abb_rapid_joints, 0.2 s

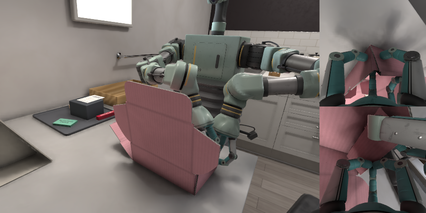R joints 77 -10 -75 59 -128 83 122, 549 230 77, 10 46 -88, -19 88 44, 2, tips 0 -10 132, 6 5 132, -9 5 133. L joints 88 53 -104 125 -142 81 119, 467 219 30, 33 -9 -94, 44 90 7, 33, tips 0 26 131, 16 -12 131, -23 -14 132. Torso joints 327. Base. Camera 978 379 381, -76 -56 -34, -61 79 5
T_ROB_R: MoveAbsJ [76.8,-10.5,-74.8,58.8,-128.2,83.2,122.1], vmax, fine, tool0;
T_ROB_R: g_MoveTo 2.4;
T_ROB_R: Set_thumb [0.0,-9.9,132.4];
T_ROB_R: Set_index [6.1,4.5,131.9];
T_ROB_R: Set_middle [-8.6,5.2,133.3];
T_ROB_L: MoveAbsJ [88.0,53.0,-104.1,125.4,-141.7,81.0,119.0], vmax, fine, tool0;
T_ROB_L: g_MoveTo 32.7;
T_ROB_L: Set_thumb [0.0,25.7,131.4];
T_ROB_L: Set_index [16.1,-11.7,130.6];
T_ROB_L: Set_middle [-23.5,-14.1,131.6];
Set_torso [327.5];
Set_base [0.0,0.0,0.0];

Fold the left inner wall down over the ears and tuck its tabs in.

T_ROB_R: MoveAbsJ [76.3,-10.7,-75.2,57.9,-128.3,82.9,121.7], vmax, fine, tool0;
T_ROB_R: g_MoveTo 5.0;
T_ROB_R: Set_thumb [0.0,-9.9,132.2];
T_ROB_R: Set_index [15.2,-1.5,135.9];
T_ROB_R: Set_middle [-7.0,2.8,132.5];
T_ROB_L: MoveAbsJ [87.8,53.2,-104.4,124.5,-141.3,80.7,118.1], vmax, fine, tool0;
T_ROB_L: g_MoveTo 17.8;
T_ROB_L: Set_thumb [0.0,17.7,127.4];
T_ROB_L: Set_index [5.1,-0.7,122.6];
T_ROB_L: Set_middle [-8.5,-5.1,122.6];
Set_base [0.1,0.1,0.0];
